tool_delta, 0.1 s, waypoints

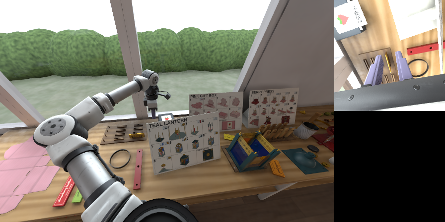R -76 427 492, 0 100 0, 12 0 -99, 26. Base. Head -7 39. Camera 675, 0 63 78, 100 0 0

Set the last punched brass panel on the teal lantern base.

R473492517500500501500 B501501500 E499500
